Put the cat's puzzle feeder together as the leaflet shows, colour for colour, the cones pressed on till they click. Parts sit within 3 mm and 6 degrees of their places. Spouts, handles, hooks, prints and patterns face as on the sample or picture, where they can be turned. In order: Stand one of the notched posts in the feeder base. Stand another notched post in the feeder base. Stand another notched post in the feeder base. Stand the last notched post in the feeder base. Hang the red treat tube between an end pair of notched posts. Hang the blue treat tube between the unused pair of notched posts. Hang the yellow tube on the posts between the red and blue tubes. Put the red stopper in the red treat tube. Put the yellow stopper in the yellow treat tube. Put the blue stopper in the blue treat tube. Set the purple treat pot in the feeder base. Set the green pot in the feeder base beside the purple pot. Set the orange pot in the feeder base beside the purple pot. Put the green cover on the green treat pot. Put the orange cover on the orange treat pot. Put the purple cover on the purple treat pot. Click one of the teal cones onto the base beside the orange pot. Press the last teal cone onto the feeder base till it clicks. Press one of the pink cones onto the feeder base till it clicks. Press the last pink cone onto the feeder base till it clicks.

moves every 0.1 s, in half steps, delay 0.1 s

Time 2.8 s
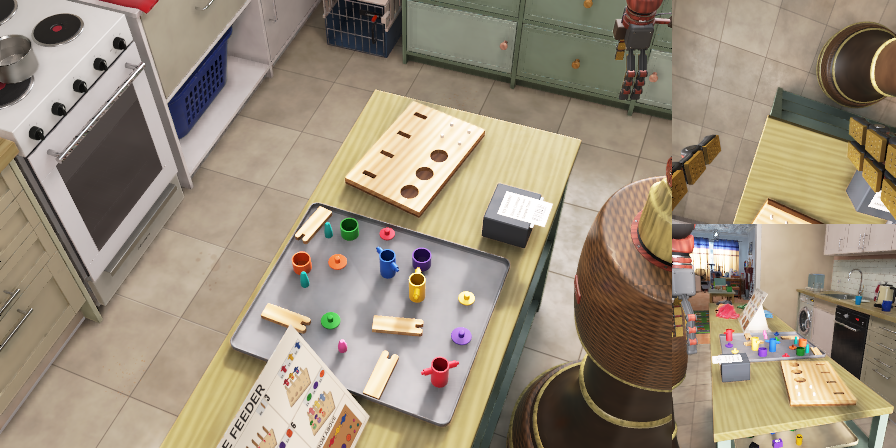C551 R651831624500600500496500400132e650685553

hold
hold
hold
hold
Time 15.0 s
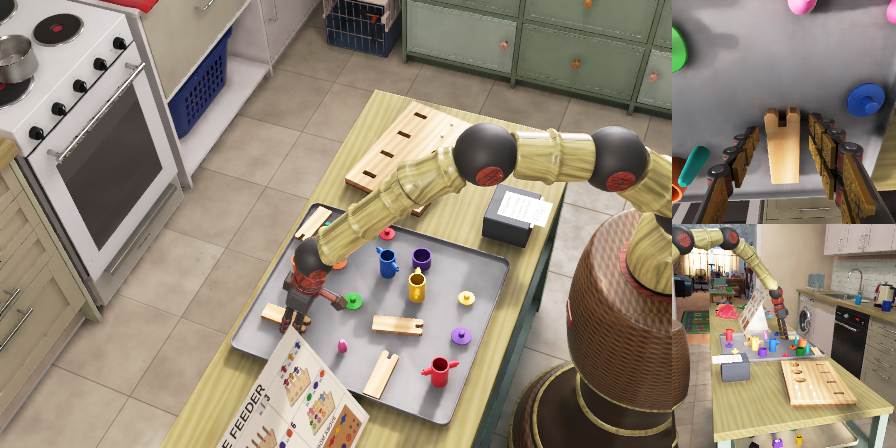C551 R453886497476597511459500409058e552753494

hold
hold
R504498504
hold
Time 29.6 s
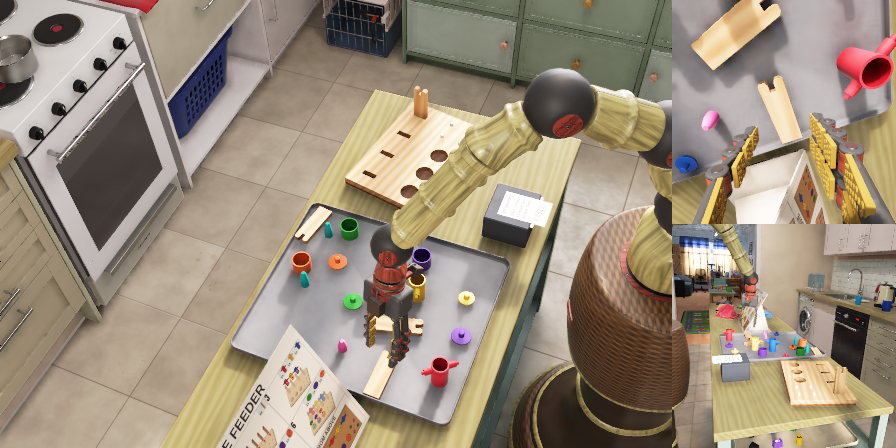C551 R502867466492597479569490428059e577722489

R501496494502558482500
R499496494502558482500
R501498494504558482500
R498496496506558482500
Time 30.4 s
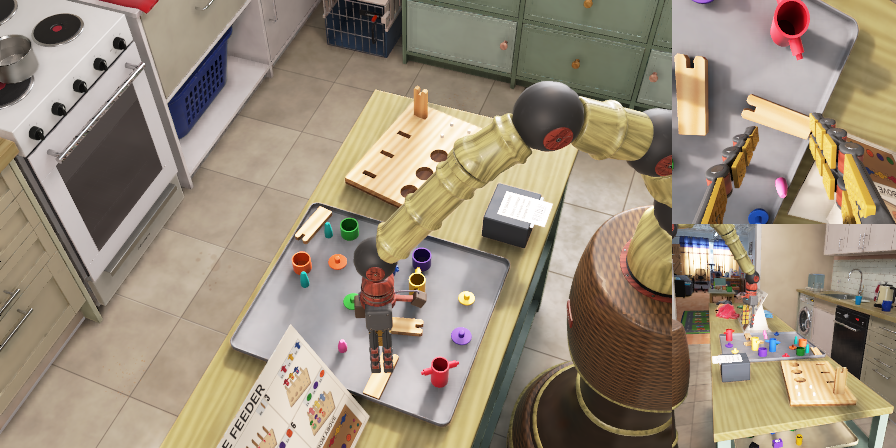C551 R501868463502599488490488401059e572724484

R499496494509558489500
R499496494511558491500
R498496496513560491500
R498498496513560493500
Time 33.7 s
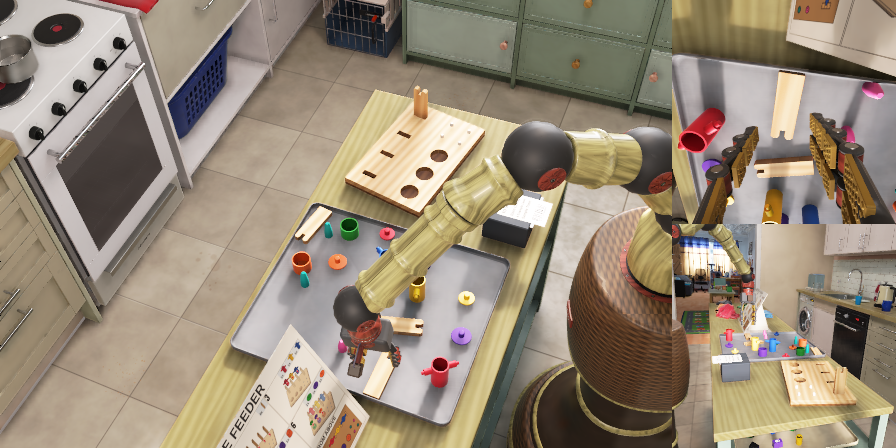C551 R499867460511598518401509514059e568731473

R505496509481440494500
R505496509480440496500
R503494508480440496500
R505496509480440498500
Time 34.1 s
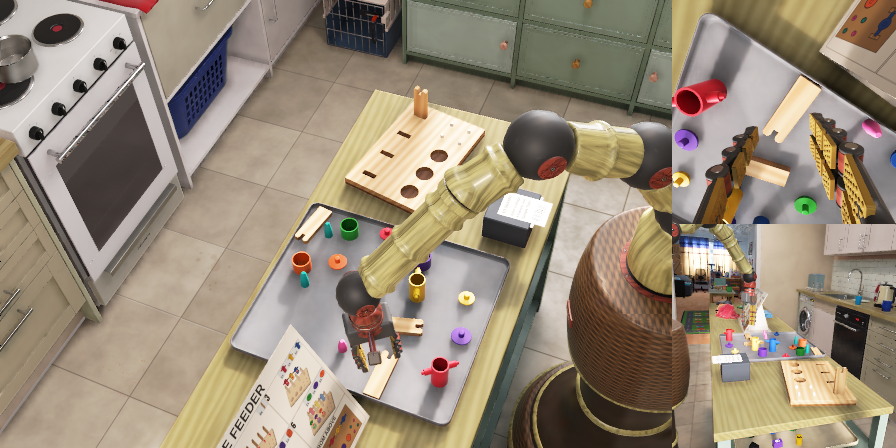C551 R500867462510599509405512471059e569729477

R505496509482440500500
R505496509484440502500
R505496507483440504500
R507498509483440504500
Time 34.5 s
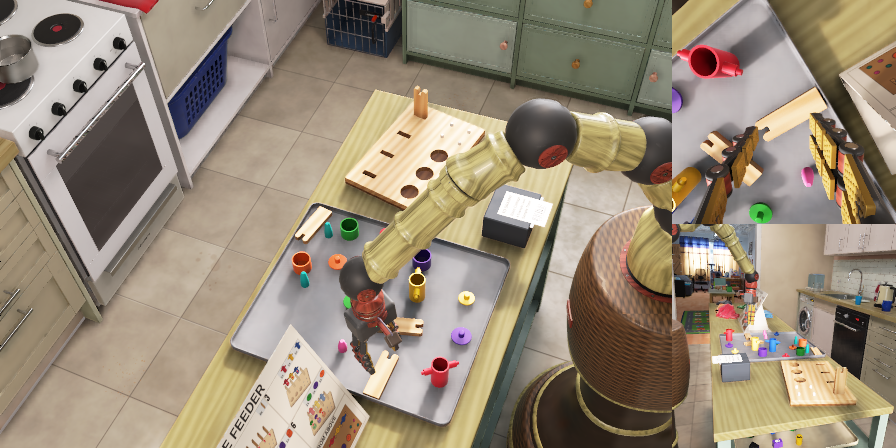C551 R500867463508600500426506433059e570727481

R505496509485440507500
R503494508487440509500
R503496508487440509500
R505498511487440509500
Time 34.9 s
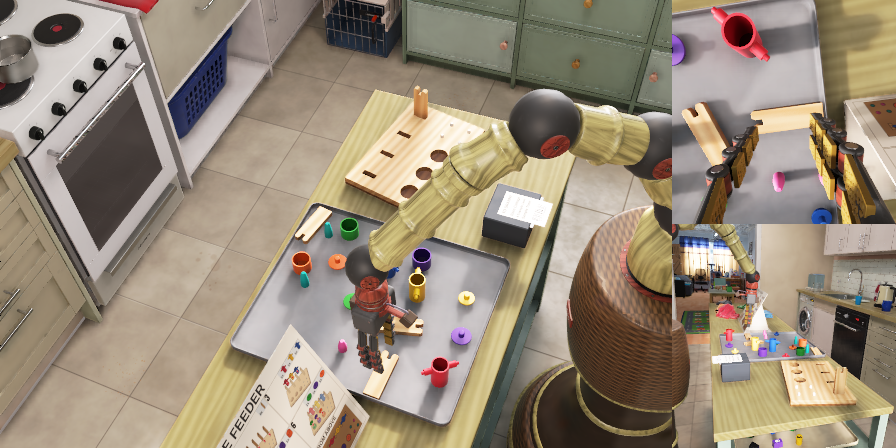C551 R501867464505600493460495408059e572725484

R505496509489440511500
R505496509491440513500
R505496509490440515500
R505496509492440515500
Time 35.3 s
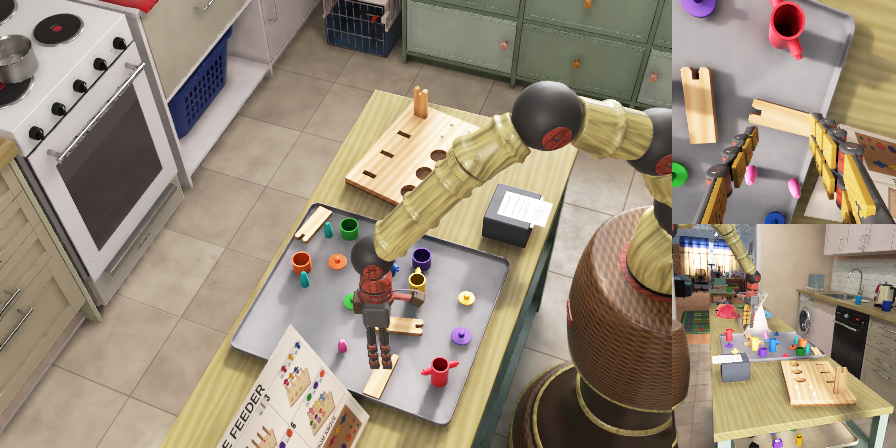C551 R501867466502599487502487401059e574724487

R505496509494442516500
R503496508494442518500
R505496509494442518500
R505496511496440518500
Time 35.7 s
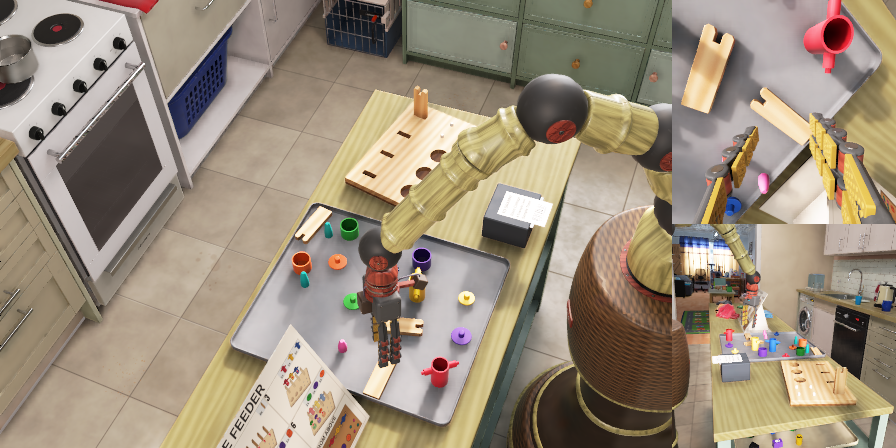C551 R502867467497598482543485411059e576723489

R505496509498440520500
R505498509500442520500
R505498509500444520500
R503498508502448518500
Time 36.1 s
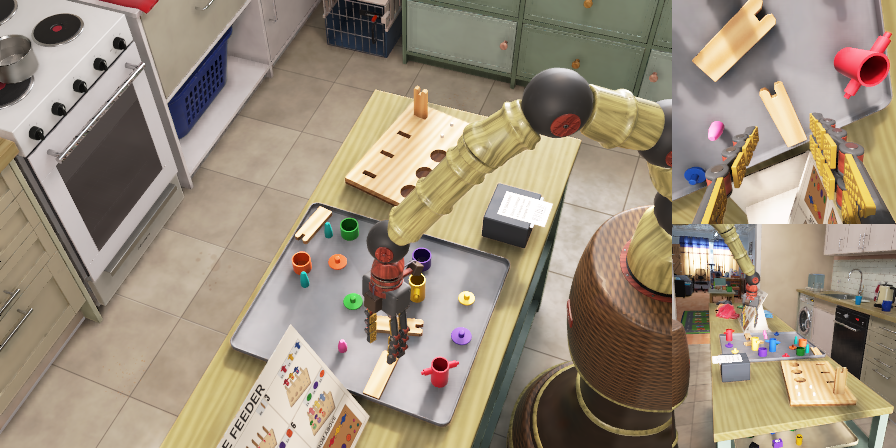C551 R503867469493597478577492437059e578722491

R503498506503460514500
R502500504501472510500
R502498502499486506500
R504498502500494502500
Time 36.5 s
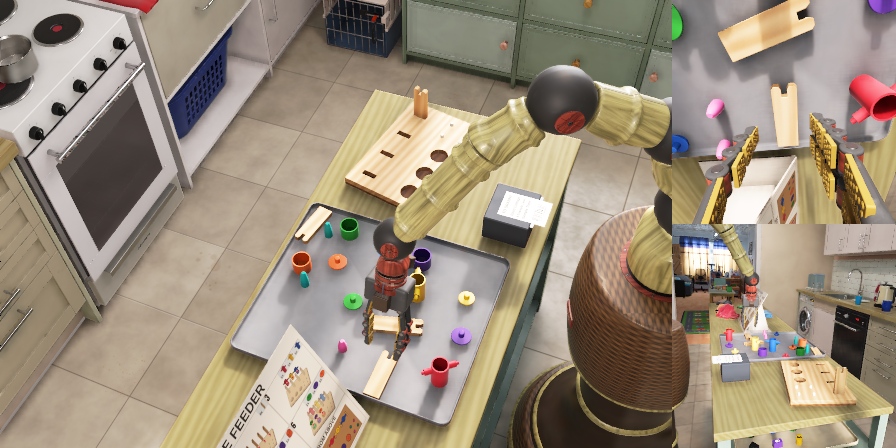C551 R503868470489597477591500459059e579722492

hold
hold
R506514501500502500500
R508532501
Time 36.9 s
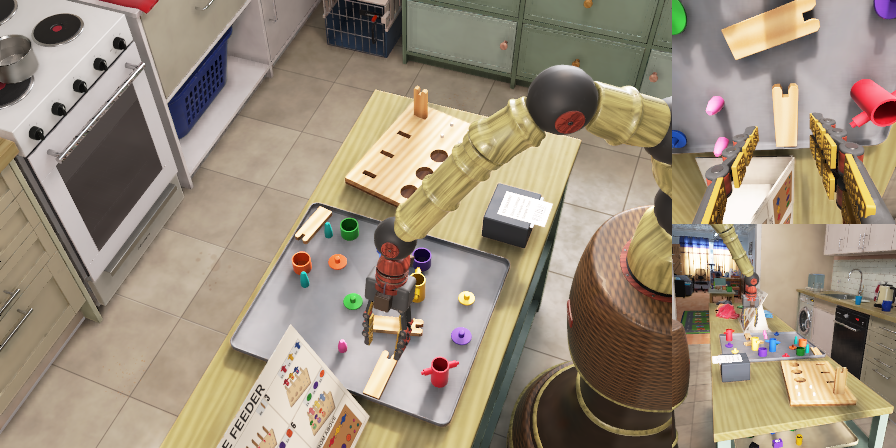C551 R503868470489597477592500460059e579722492

R508548503500502500500
R504550502
R504550502
R502544502
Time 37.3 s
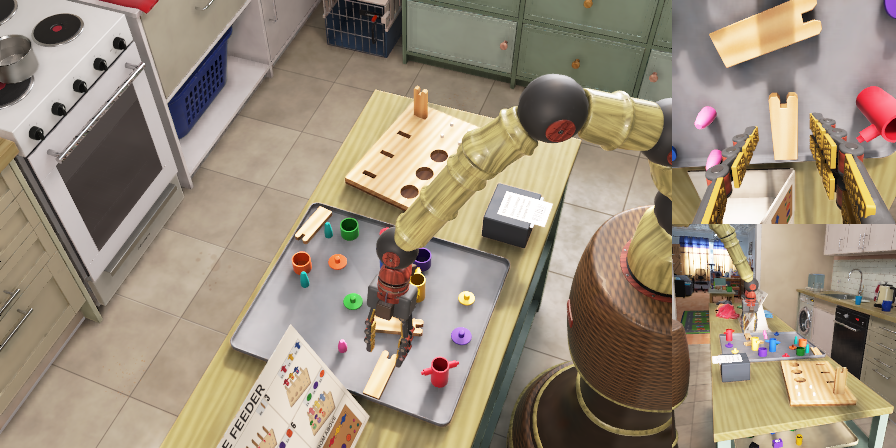C551 R504878470490597477591500459059e574729491

R502532502
R506526503
Re474510499
R502500502
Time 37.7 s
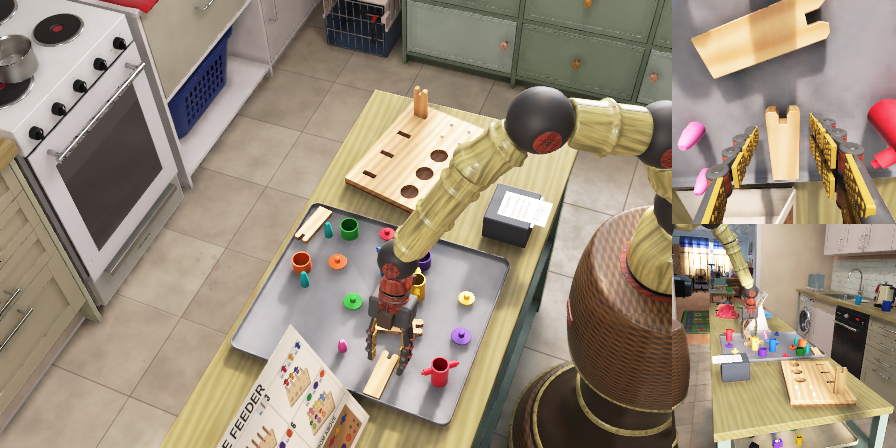C551 R504885470489597477591500459059e571732491

hold
hold
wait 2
R500498500500500500468
hold
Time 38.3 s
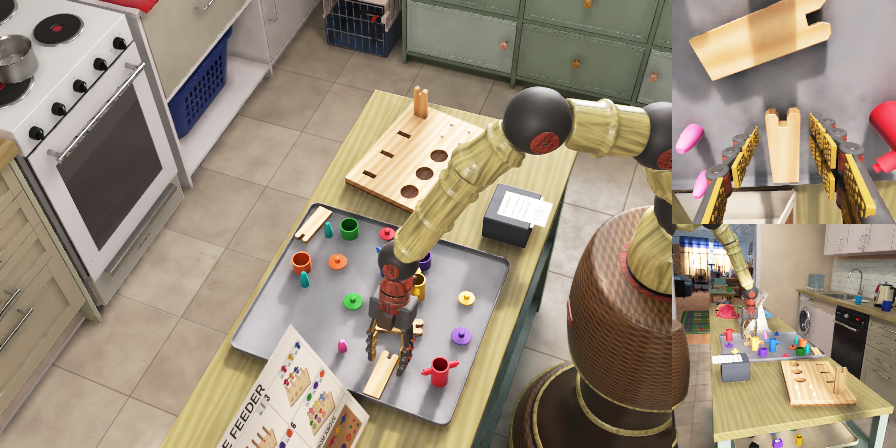C551 R504885470489597477591500459059e571732491

R500496500
hold
hold
hold
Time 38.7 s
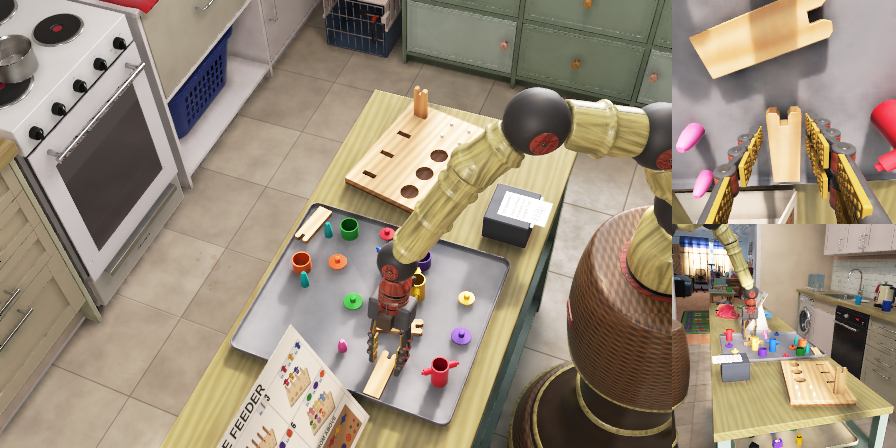C551 R503885469489597477591500459041e570732491

hold
hold
hold
hold
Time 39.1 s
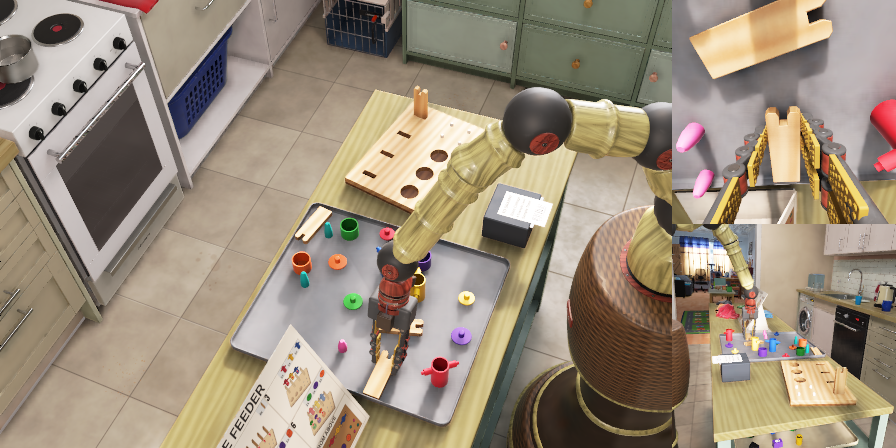C551 R503885469489597477591500459037e570732491

R503476506
R502452516500502500500
R504430543
R509426567498504500500
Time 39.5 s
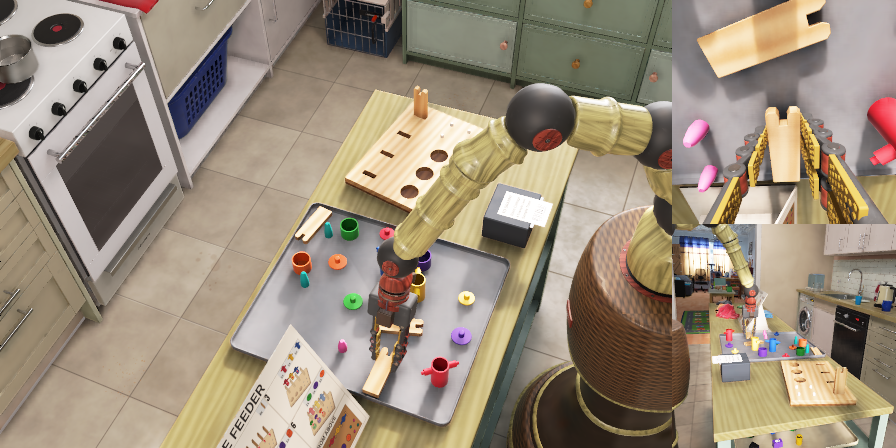C551 R503879471489597477591501458037e574727493

R509430589498506500500
R508440599500506498500
R509452605502504498500
R509460609502506500500
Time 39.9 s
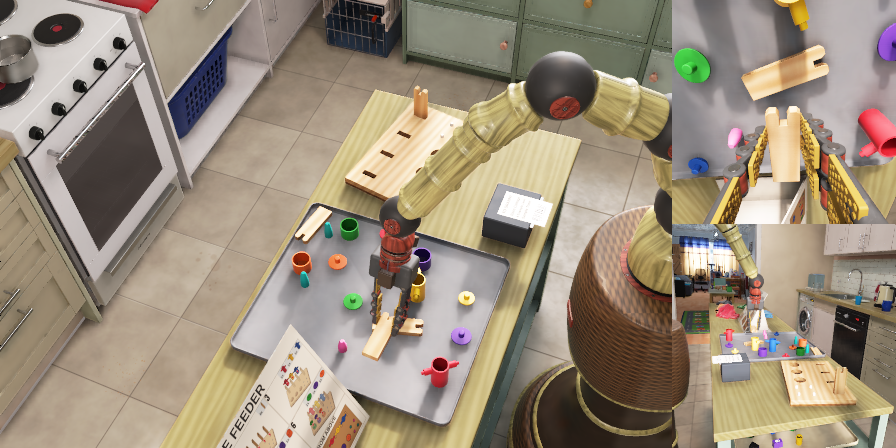C551 R505867489488596477589500455037e582720503

R511466612500506500500
R513470614500506500500
R511472614
R511474614502506498500
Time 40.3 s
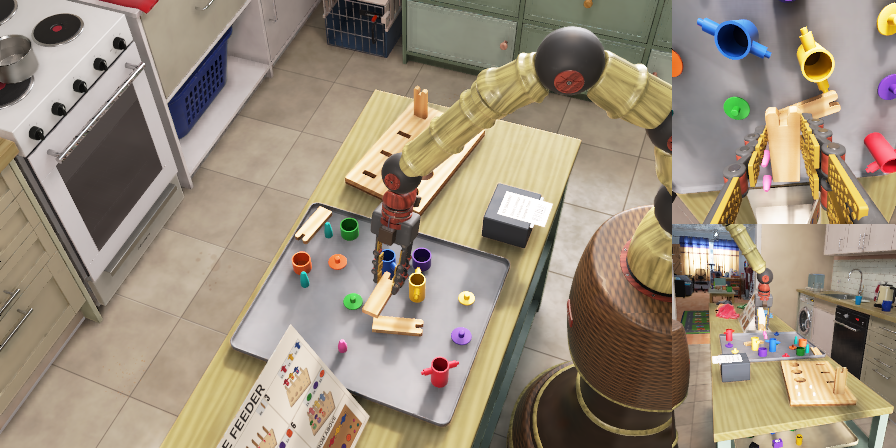C551 R506860511487596477587500451037e586717514

R511478614502506498500
R511482614502506500500
R512484616502506500500
R512484616502506500500
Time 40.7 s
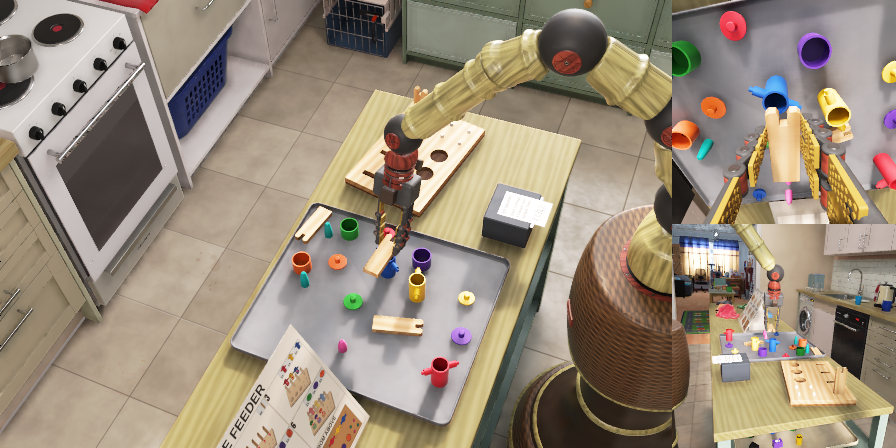C551 R508856534486596478586500448037e588717524

R511486614500506500500
R511488610502504498500
R512490604515504489500
R512492596530504481500
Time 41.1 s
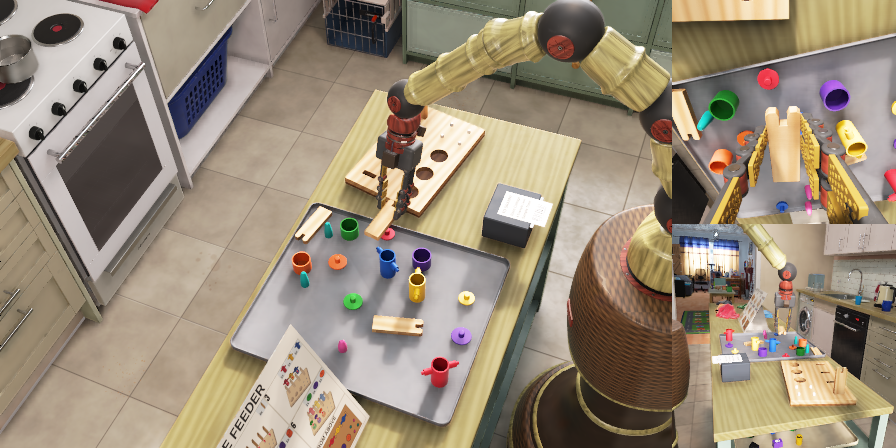C551 R510854558487597479584499445037e588720534

R509492591543504474500
R509494591547502469500
R510496600550500467500
R511496608552500465500
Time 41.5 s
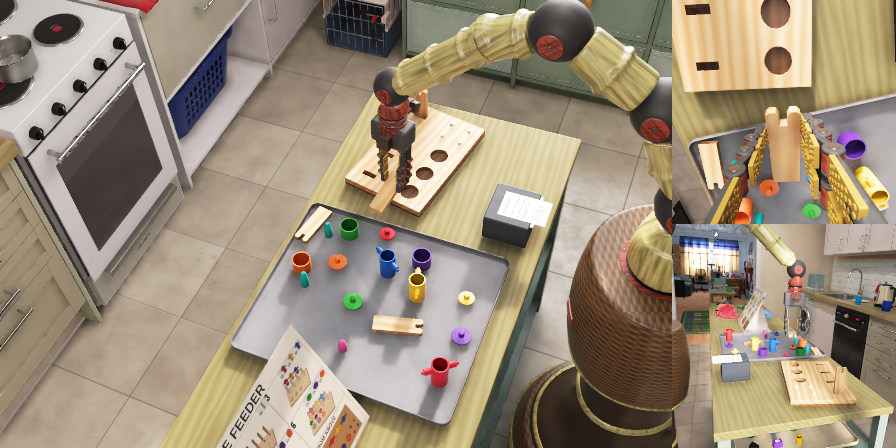C551 R512853578505600506583499444037e582724534

R513498612556500463500
R513498612558500462500
R513500614560498462500
R513500614558498462500
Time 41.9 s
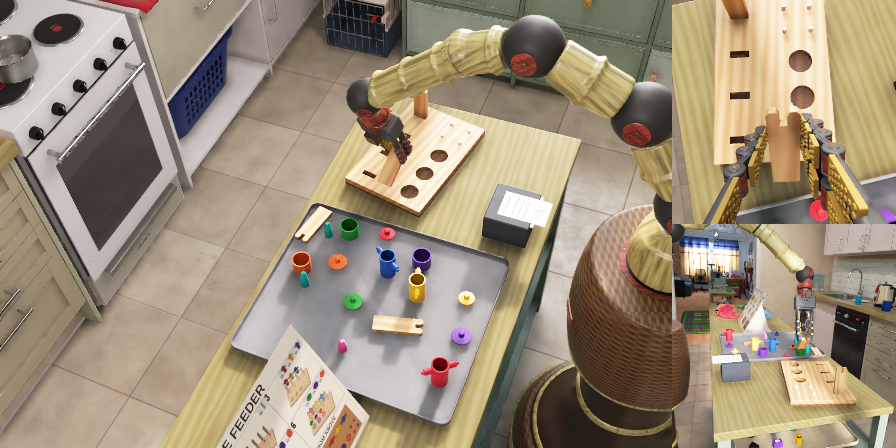C551 R514854601529587541582499443037e571737536

R513504612558498462500
R513510612558500464500
R512518604558498464500
R511524594554498465500
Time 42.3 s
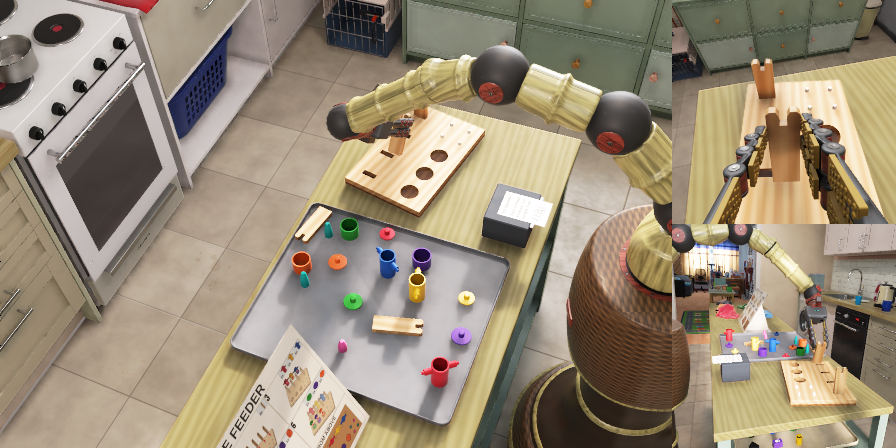C551 R516855625548555568582500443037e559760542

R508528563543498472500
R507526535530498481500
R503514510517496490500
R502502500
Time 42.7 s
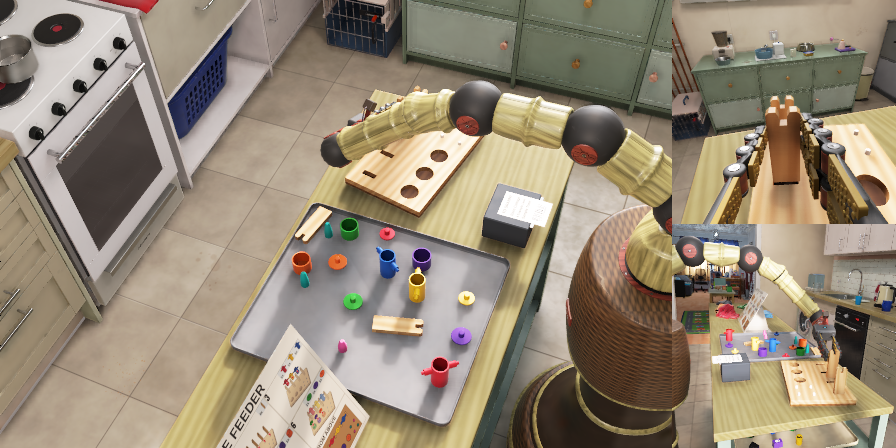C551 R517861638555527579582500443037e554779546

R500496496
hold
hold
hold
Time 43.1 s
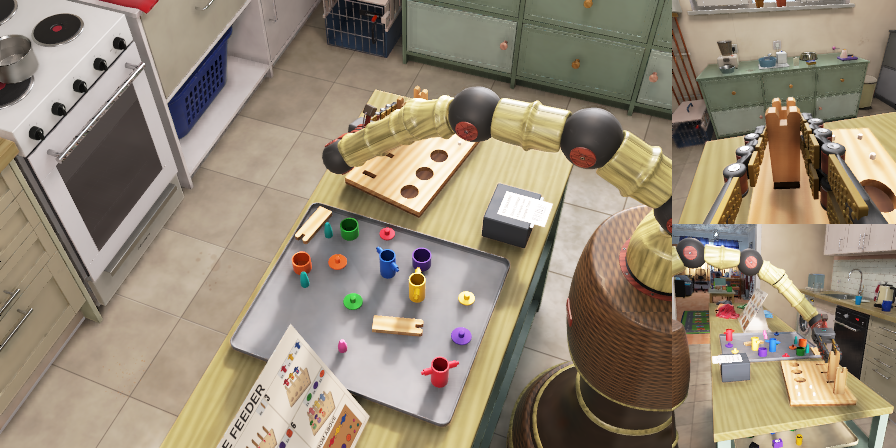C551 R517861637554525580583501444037e554780545

R500498496
R501496494
hold
hold
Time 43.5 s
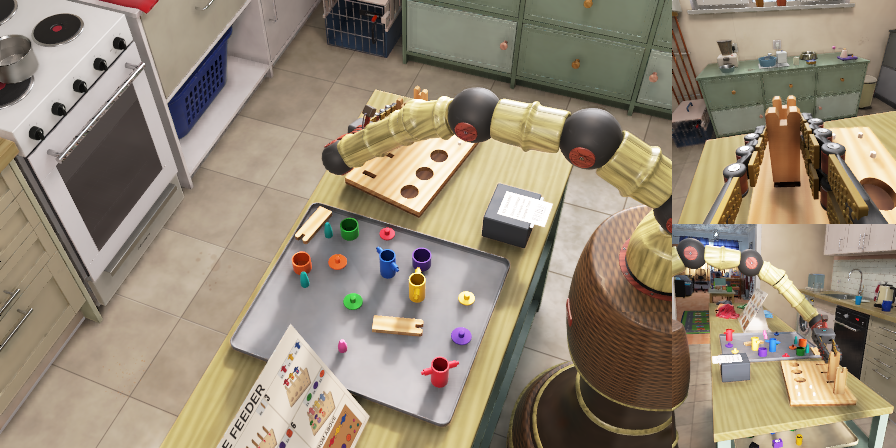C551 R516862637554525580583500444037e554780545

R502496498
hold
R502500498
R502508498502500500500
R504512498
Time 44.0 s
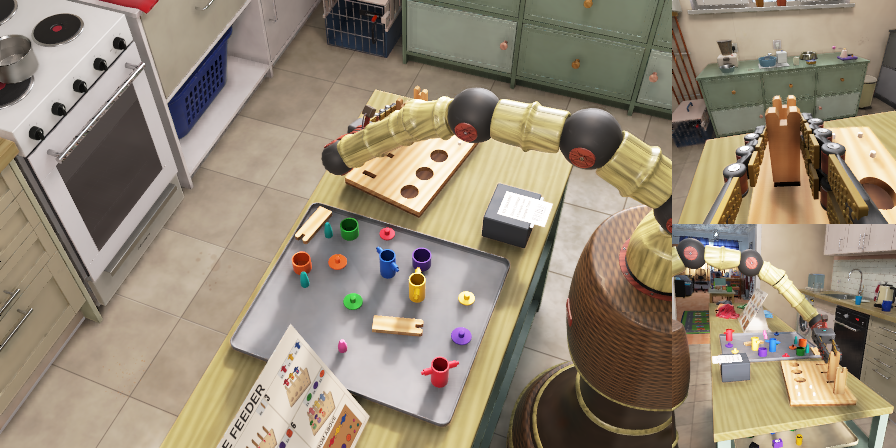C551 R516862637554525580583501444037e554781545

R504512498502500498500
R502510498
R502512496
R504510498
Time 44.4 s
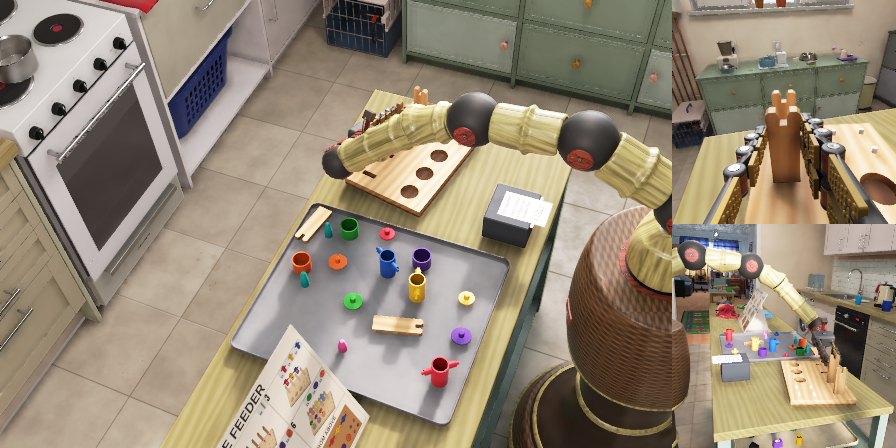C551 R516865637555524580583501444037e553784546

hold
hold
R504500498
hold
R504504498
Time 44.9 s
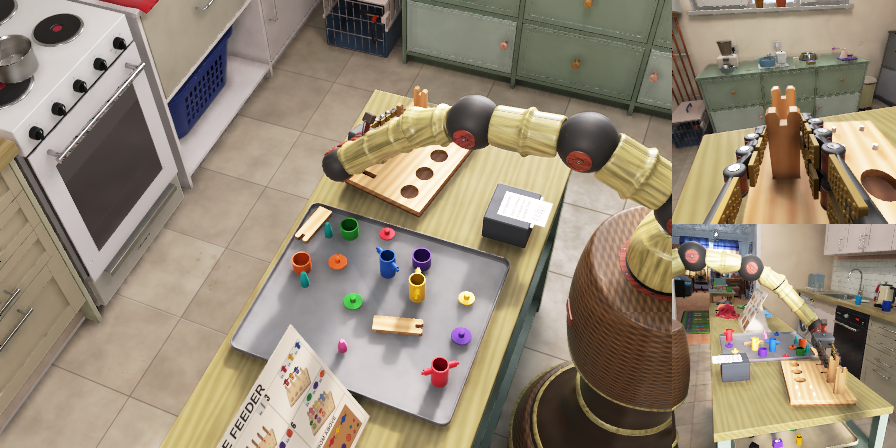C551 R516866637555524580583501444037e553785546

R506512497498500502500
R508520497
R508524497498500502500
R509522495
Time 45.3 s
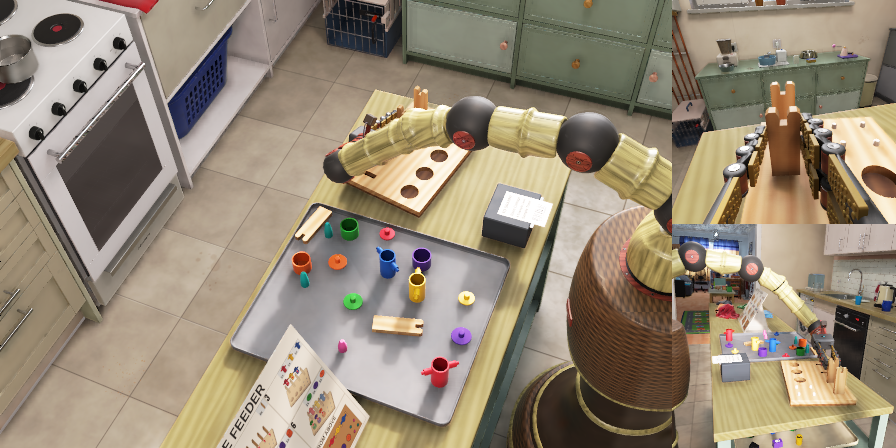C551 R517868637554524580583501444037e553786546

R509522495496500502500
hold
hold
R506512499496502502500
R502502500498502500500
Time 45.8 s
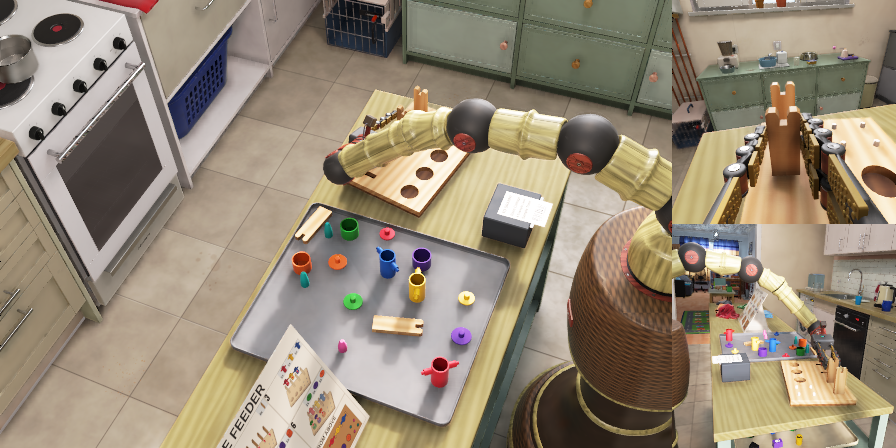C551 R516868637554523581583501444037e553787546

R502500500
hold
hold
R504494496500500500500
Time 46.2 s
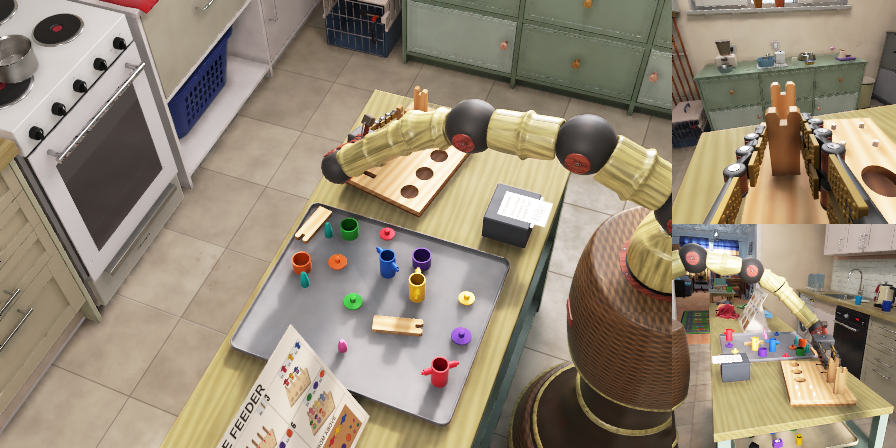C551 R516868637555524580582500443037e553788546

hold
hold
hold
R502494496500500500520
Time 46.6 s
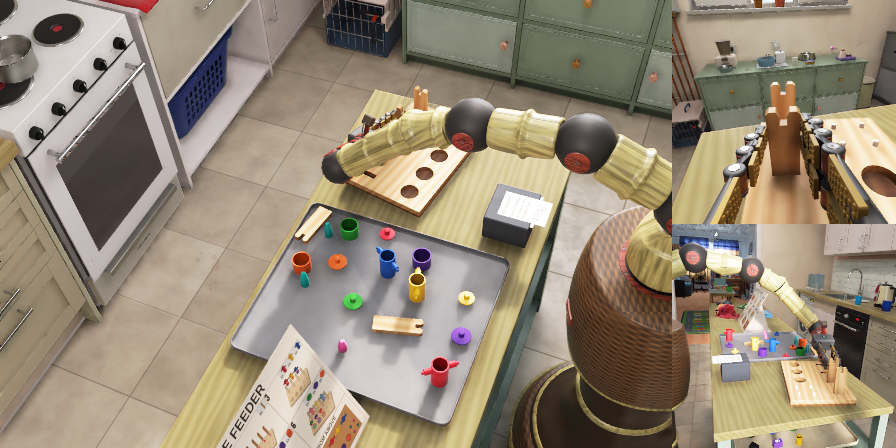C551 R516868637555524580582500443037e553787546

hold
hold
R502494498
hold
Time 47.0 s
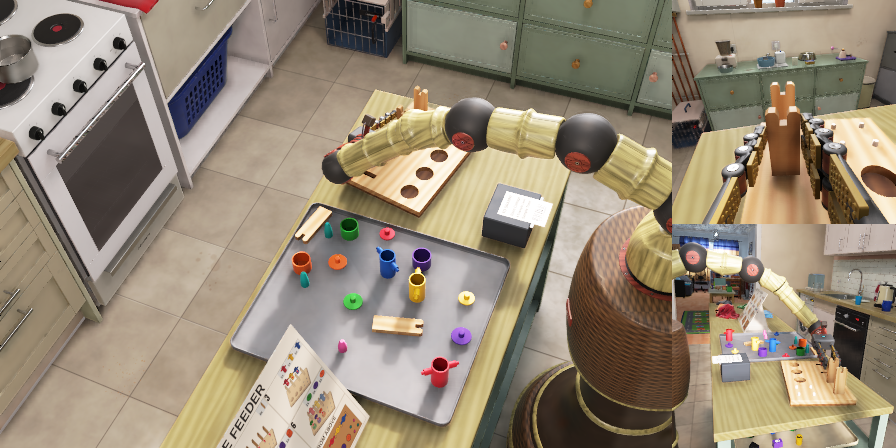C551 R516868637555524580582500443045e553787546

hold
hold
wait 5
R501492492
R496478478498496504500
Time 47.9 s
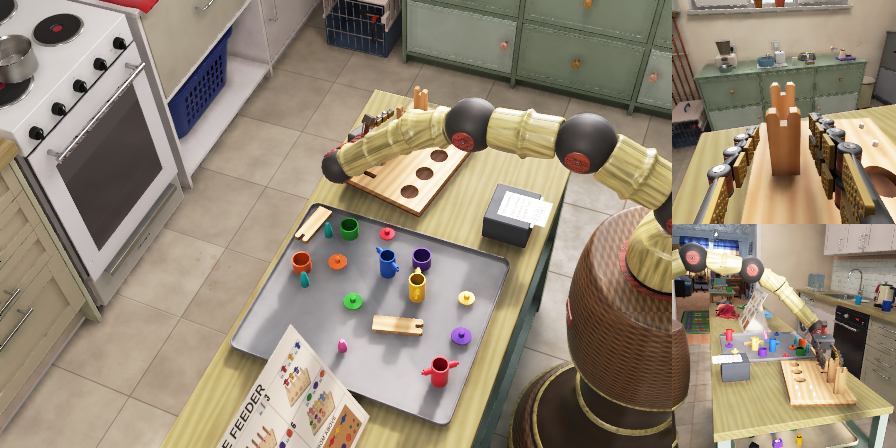C551 R516868637555524580582500443057e553787546

R492466455493494509500
R489458427488496519500
R492464403483498528500
R489468388478500536500
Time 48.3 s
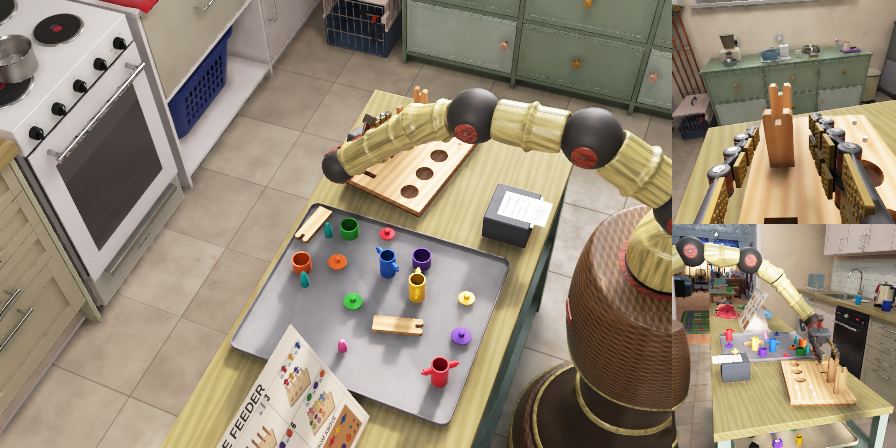C551 R514862626550533580584504446057e555769538

R494476385478504538500
R494484385478506538500
R494490385478510538500
R494490383478512540500
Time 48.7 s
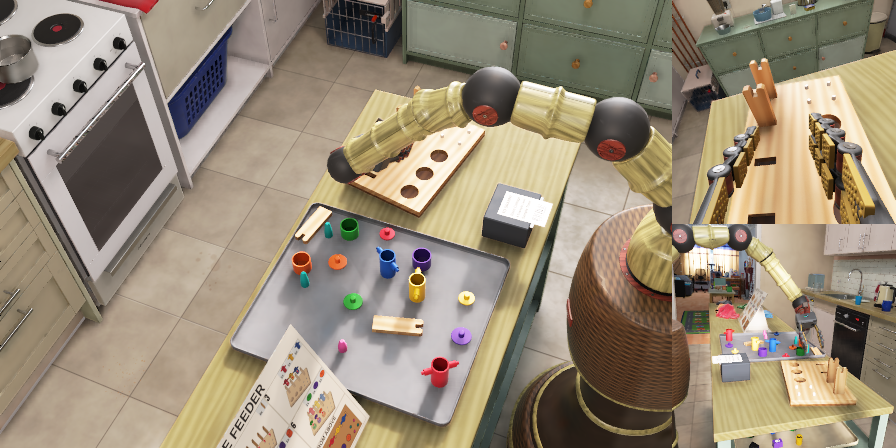C551 R513859603539556573580518443057e561748527

R496492381476514540500
R498494381476514540500
R496496383476516538500
R496500381476520538500
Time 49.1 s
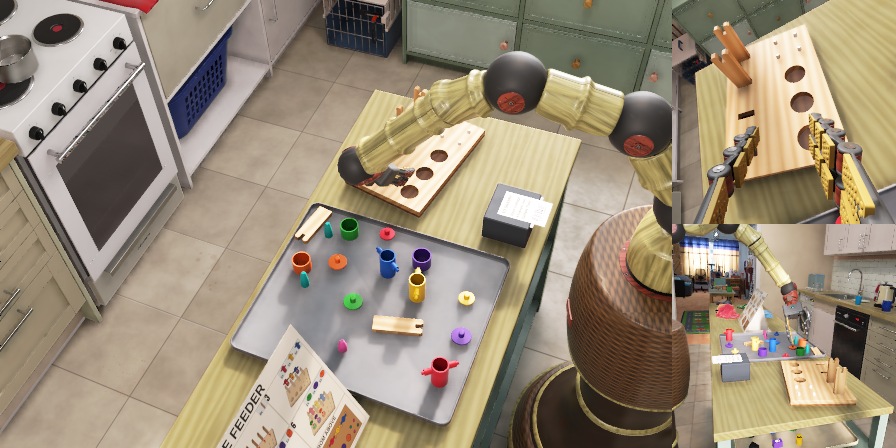C551 R512858580527575561569529433057e570734518

R496502383476522536500
R496502383476522536500
R498504383475524534500
R498504381475524532500
